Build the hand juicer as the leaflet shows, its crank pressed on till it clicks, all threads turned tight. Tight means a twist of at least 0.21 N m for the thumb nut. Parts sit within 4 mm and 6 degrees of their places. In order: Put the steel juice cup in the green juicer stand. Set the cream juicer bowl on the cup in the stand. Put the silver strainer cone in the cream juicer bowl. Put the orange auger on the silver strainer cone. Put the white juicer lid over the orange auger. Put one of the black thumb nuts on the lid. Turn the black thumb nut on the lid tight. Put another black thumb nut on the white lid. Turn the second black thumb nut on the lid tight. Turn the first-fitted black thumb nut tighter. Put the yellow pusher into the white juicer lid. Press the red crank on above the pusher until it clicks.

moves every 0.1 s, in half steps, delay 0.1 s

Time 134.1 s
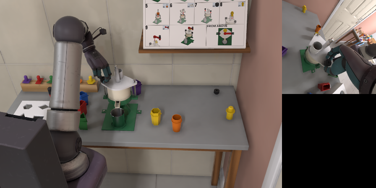C538 R448689528499600500573500432027t514525624i525567625m506567625r490541557l478541552e439603467

R501498499501348499500m500502500r500499504l500500503
R500496497501348499500i499501500
R500498497501348499500
R498498496501348499500r500500502l501500501
R500498494501356499500t500506500i500495500m500495500r500500505l501498505
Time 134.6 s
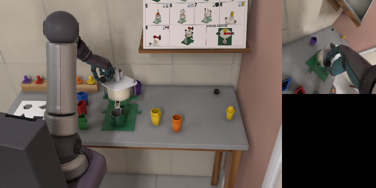C538 R448689528500600499592500539029t515524625i524569625m506569625r490540561l478541555e440589442

R500498494503394500500t500501500m500495500
R501496496503446500500m500495500
R501498499501522501500t500504499i499500500m500500499
R499498499500584500500t500510498i499498499m500499499r500501498l500500498
R499498499500626500500i499497499r500500497l501500497e484530589
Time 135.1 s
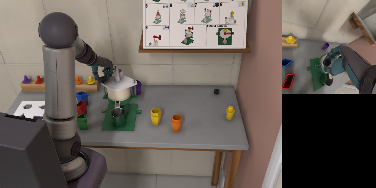C538 R448689528500600500573500568023t515526624i524565626m506564625r490540566l479539560e441587434

R501498499500644500500t502507499
R501498499500650497500t503508498i500496499m500498499r500500497l501501497
R501498499499652499500t504510498m500497499r500500497
R501498499499654499500t504511497i500496499m500496499l500500498
R501498499499654499500t504512497i499495499r500500497l500500498
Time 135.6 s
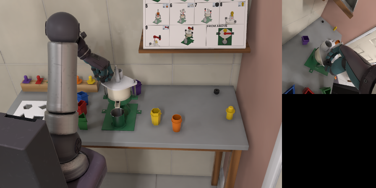C538 R448689528499600500597501478021t513528624i524564625m506564624r490540561l479540555e438594453

R503498497499654499500t504514496i499494498m499495498l500500498
R503498497497646500500r500501497l500501498
R503498497497606500500t505514497i499493498m500493498l500501498
Rt503511498i499495499m500495499
R503496497499526499500t501504500i500498500m500499500r500500501l500499500
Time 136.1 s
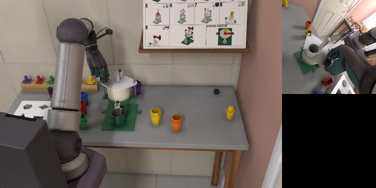C538 R448689528500600500541500409020t514529624i524564625m506564624r491541558l479541552e440606470

R503498497500502500500t499499500i500501500m500502500r500499501l500499501
R504498498500458500500t500497500i500503500m500504500e485486487
R503500497501410501500i500503500
R501498496501374501500
R500498497500356500500
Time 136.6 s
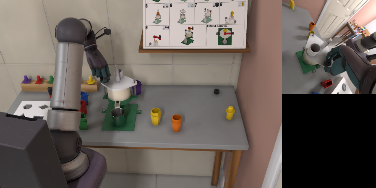C538 R448689528499600500559500419027t514525625i524567625m506567625r491540559l478540553e439605469

R501498499500350500500
R501498499501348499500r500500501l500500501
R500498497501348499500t500500499
R498496496501348499500
R498498496501348499500
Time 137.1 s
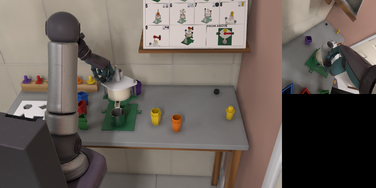C538 R448689528500600500600501509028t514524624i524568625m506568625r491540559l478540554e439593451

R500498494501356499500t501500500i500495500m500496500r499500507l501499506
R500498494503396500500t501499500
R501496496503450500500m500496501
R500498497501524501500t500502500i499499499m500501500r500501501
R500498500501584501500t500508499i499497499m500499499r500501498l500501499e486516557
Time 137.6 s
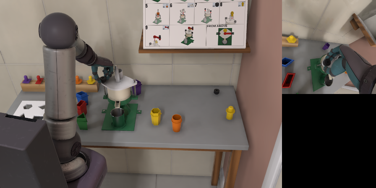C538 R448689528500600500570500571025t515524624i524565626m506564626r490540566l479539560e441587434

R500498500500626500500t501513498i499494498m500497498r500500497l501500497
R501498499499644499500t501513497i499493498m500495498r500500497l501500497
R501498499499650499500t503513497i499493498m500494498r500500497l501500497
R501498499499652499500t504513497r500500497
R500498497499652499500r500500497l500500498
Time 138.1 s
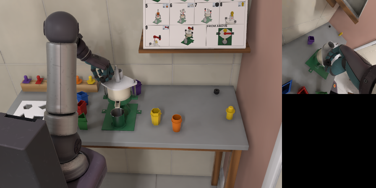C538 R448689528499600500600501498021t513527624i524563625m506563624r490540562l479539556e439592449

R500498497499654499500t505514497r500500497l500500498
R500498497499654499500l500500498
R501498499499646499500i499493498r500501497l500501498
R501498499497606500500
R503498497497560500500
